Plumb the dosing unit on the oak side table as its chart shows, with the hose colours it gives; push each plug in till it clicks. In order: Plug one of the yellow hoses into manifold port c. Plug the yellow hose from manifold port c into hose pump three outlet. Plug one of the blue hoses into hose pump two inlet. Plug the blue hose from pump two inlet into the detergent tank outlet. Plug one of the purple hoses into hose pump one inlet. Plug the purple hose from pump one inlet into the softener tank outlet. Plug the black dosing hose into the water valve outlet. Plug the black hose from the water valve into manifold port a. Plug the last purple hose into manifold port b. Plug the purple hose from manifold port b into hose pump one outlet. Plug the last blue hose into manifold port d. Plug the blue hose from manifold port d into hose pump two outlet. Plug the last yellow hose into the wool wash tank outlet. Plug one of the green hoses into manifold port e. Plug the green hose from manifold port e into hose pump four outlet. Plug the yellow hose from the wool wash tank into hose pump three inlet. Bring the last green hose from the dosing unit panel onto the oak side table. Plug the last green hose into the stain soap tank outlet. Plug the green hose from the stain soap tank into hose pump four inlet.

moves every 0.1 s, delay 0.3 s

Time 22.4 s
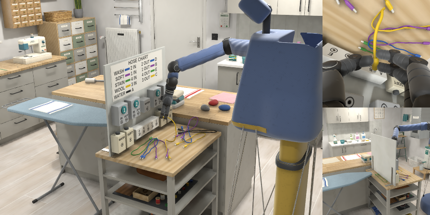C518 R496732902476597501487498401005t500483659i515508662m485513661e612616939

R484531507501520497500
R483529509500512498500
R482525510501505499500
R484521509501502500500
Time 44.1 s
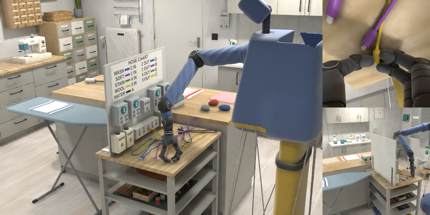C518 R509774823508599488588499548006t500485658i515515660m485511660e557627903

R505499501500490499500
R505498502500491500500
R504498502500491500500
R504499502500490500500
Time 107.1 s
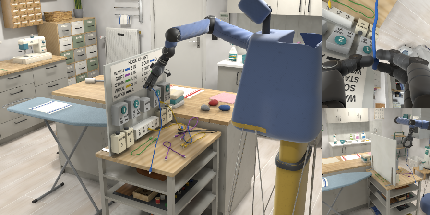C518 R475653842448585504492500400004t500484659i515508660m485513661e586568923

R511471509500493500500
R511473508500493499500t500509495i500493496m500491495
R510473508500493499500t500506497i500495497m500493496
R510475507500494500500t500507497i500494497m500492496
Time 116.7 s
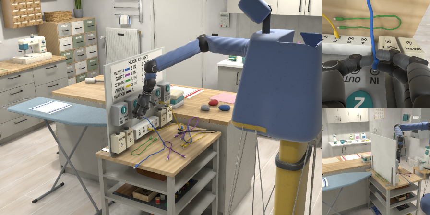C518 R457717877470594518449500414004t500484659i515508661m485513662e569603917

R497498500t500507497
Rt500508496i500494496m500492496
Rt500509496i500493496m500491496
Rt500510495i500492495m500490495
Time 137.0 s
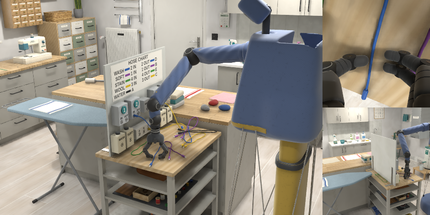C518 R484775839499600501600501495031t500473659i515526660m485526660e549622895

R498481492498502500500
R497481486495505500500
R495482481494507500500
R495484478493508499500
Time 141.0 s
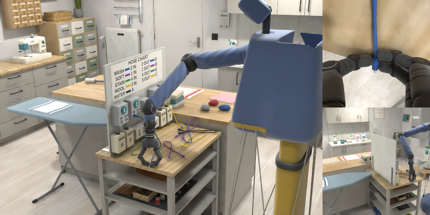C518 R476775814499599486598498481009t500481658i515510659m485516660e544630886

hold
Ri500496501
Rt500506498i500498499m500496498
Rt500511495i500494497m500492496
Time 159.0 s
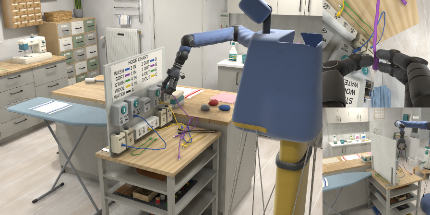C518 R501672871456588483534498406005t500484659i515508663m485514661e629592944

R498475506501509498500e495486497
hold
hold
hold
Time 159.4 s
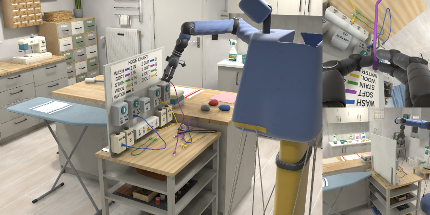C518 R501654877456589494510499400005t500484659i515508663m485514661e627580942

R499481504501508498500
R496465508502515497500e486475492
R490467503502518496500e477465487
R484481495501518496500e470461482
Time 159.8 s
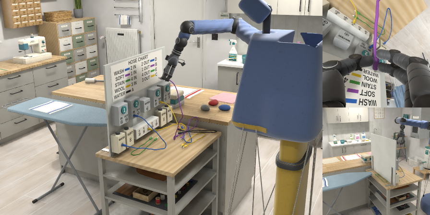C518 R500652879457590497505499400005t500484659i515509663m485514661e625577941

R479504483500515495500e462460477
R475523474500512495500e455464473
R476534470500509495500e451483475
R477537469499506496500e453504481
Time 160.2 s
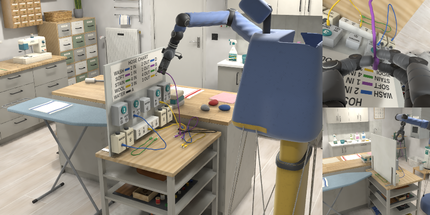C518 R494645877462592507480500402005t500484659i515509663m485514661e612560933

R479538469499505497500t500505498i500493495m500496498e455517484
R479538470499505497500m500495498e455519482
R479538469499505497500t500506497i500492494e456520480
R478537468499505497500t500507497m500495497e457522479
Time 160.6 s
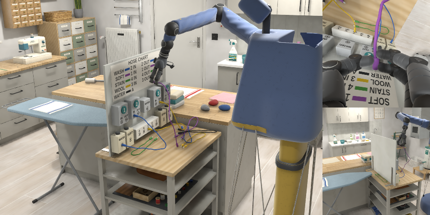C518 R483661865469595510469500405005t500484659i515509663m485514661e590558923

R478538468499505497500i500491495m500494497e458525478
R477538468499504497500i500491495e460525477
R478538469499504497500t500508496i500491494e461526475
R478538470499505497500i500490494m500493497e463528474
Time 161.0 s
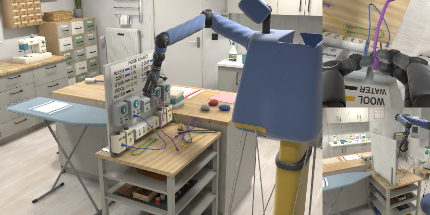C518 R475676854475596510463500407005t500484658i515508662m485514660e576564915

R476538472499505497500t500509495m500493496e465529473
R474539477499505498500i500490493e468532474
R471538491499505498500t500510495i500489493m500492496e475532479
R470537505499504498500e481530483
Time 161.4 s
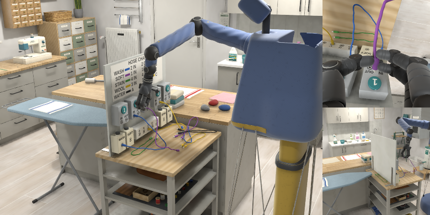C518 R464695840482598510456501410004t500484658i515508662m485514661e554577900

R471532514499503499500e487526488
R474525515e490520490
R478518513e493519493
R483513510e495520495
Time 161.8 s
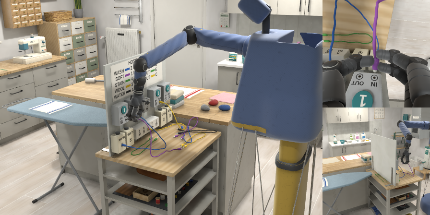C518 R451711841486599510450502413004t500485658i515508662m485514661e545589891

R491506506e499516500
Rt500508496i500491494m500493496e500509501
Rt500507497i500492495m500494497
R501500498
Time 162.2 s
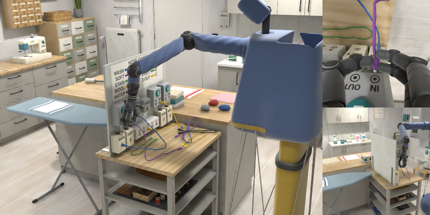C518 R443718845486599509450501413004t500485658i515508662m485514661e542596889

hold
hold
hold
hold
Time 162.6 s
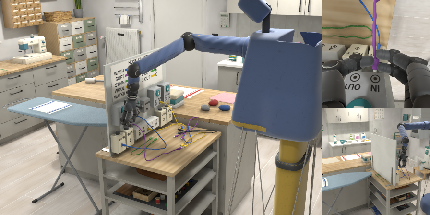C518 R443718845485598510450501413004t500484658i515508662m485514661e542596889

hold
hold
hold
hold
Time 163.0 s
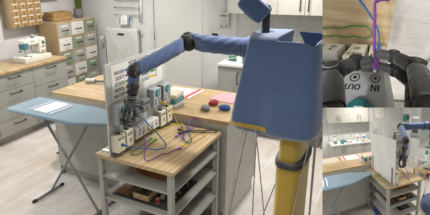C518 R443718845485598510450501413004t500484658i515508662m485514661e542596889

hold
hold
hold
hold
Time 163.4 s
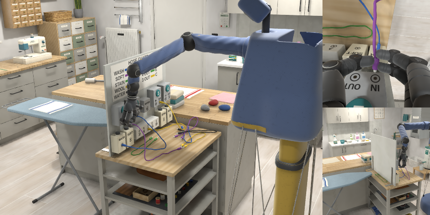C518 R443718845485598510450501413004t500484658i515508662m485514661e542596889

hold
hold
hold
hold
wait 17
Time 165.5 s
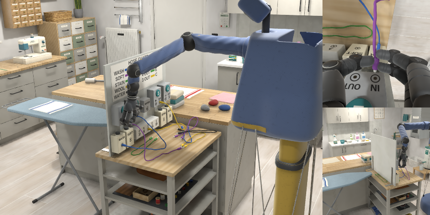C518 R443718845485598510450501413004t500484658i515508662m485514661e542596889

R495497501500501502500
R490496503501501504500
R490497503
R492498502
R493499502
R495499502
R496499501
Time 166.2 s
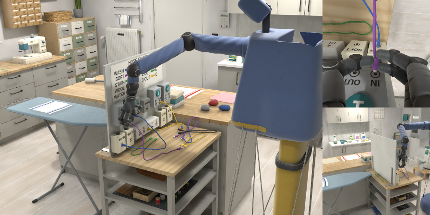C518 R439717847482598511449500414004t500484659i515508662m485514661e542596889

R496499502t500508496i500491494m500493496
Rt500509495i500490494
Rt500510495i500489493m500492496
hold
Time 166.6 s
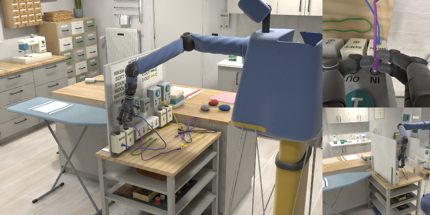C518 R438717848482598511449500414004t500484659i515508662m485514661e542597888

hold
R497498501t500515491i500485490m500487493
R494498502t500520487i500480487m500483490
R493498503t500521486i500480486m500482489
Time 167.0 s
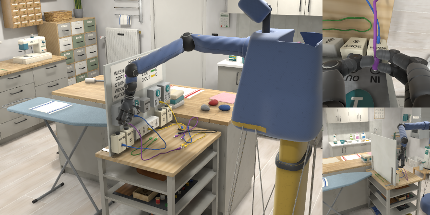C518 R437717848482598511449500414004t500484658i515508662m485514660e542597888

R492498504
R491498505
R492499504
R492499504
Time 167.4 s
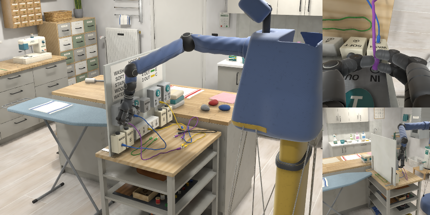C518 R436717849482598511449500414002t500485658i515506661m485514660e541597888

hold
hold
R497499501t500518488i500485489m500484491e499497498
R501499499t500507494i500497494m500494495
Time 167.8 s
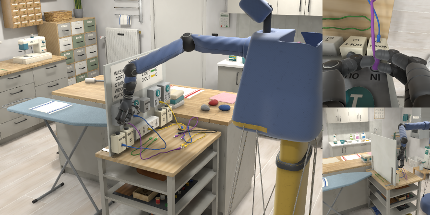C518 R436717849482598510450500414002t500485658i515506661m485514660e541598887

R502499498t500495499i500512498m500505499
R502499498t500490501i500515499m500509500
R504498496t500489502i500515500m500511501
R508497494
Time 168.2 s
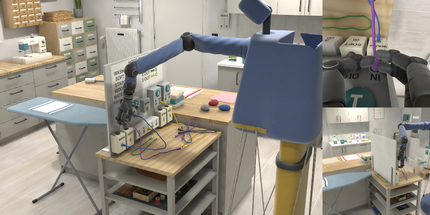C518 R436717849482598511449500414006t500484657i515511660m485515659e541596887

R510497493t500497500i500504500m500503500
R511497493t500501500
R511496492t500501500i500499500m500499500
R510494493
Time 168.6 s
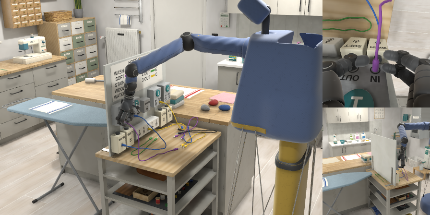C518 R437717848482598511449500414028t500474659i515524660m485525660e542596888

R506495495
hold
hold
hold
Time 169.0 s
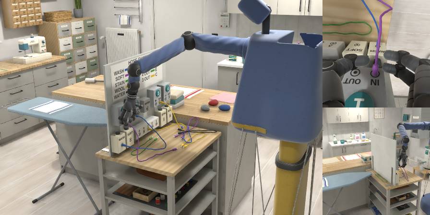C518 R442716846482598511449500414026t500475659i515524660m485524660e543595890

R507489495500501500500
R517480493500503500500
R531481498500510500500
R542489506499519499500e516496519
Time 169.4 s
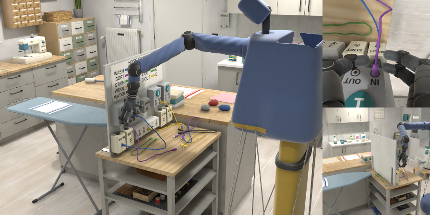C518 R442715845482598511449500414026t500475659i515524660m485524660e543595890

R548497512499524499500e517491519
R550501515499527498500e517486517
R550502516499528498500e516485515
R551502516499528498500e517485515
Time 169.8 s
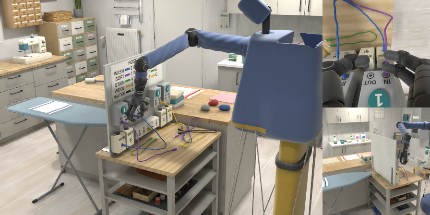C518 R459709847484598514430499429026t500475659i515524660m485524660e551589899

R551501516499528498500e519490517
R551503516499528498500e519486515
R551506516499528498500e520491516
R548509515499528498500e522504520
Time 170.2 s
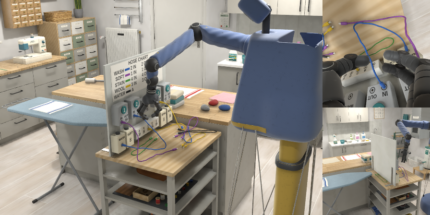C518 R481710855492598517407498463026t500475659i515524660m485524660e559583907

R541523513498529498500e518523519
R531536510498529499500e512531514
R523546507499529499500e506539509
R517548504499528499500e504540507
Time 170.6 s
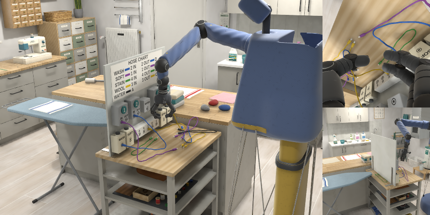C518 R501716862500599516400499504026t500475659i515524660m485524660e568583915

R515548503499527500500e505540506
R515545502499525501500
R513536502500520501500e511542507
R508523502500514501500e519548510
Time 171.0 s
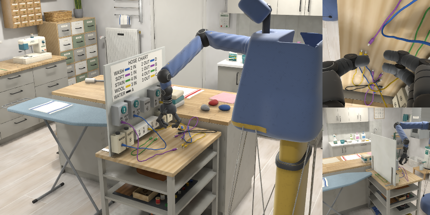C518 R509737865507599513411500545026t500475659i515524660m485524660e570599918

R505514500500508500500e517541508
Re508520503
hold
R499498498
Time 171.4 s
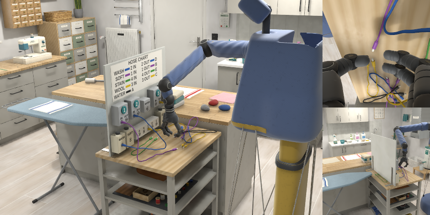C518 R513749866509599510423501564026t500475659i515524660m485524660e576617921

R500499499
R500507499500502501500e508520502
R500518499500504501500e514543501
R501528498501506501500e517558498
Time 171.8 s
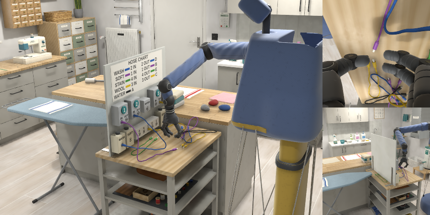C518 R513749866509599511423500564026t500475659i515524660m485524660e576618921

R500531498501507501500e518563494
R500533498501507501500e519562491
R501531498501505501500e513544491
R501528498501504501500e504522493
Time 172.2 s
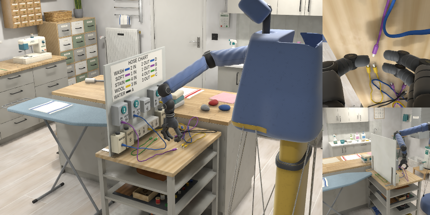C518 R513760866509599510429500570026t500475659i515524660m485524660e583640920

R500521498e498506496
R501515498e496500498
R500507499
R500501499
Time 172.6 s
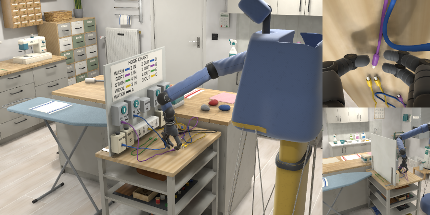C518 R513772866510599510434499575026t500475659i515524660m485524660e585651917

hold
hold
R501501499t500503500i500497501m500497500e498497500
R502502500t500505500i500495500m500495500e497494500
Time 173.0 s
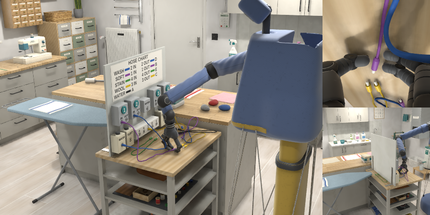C518 R513774866509599510433498575026t500475659i515523660m485524660e584651917

Ri500496501m500495500e498496500
Rt500504500i500496501m500495500
Rt500503500i500496501m500495500
Rt500503500m500495500
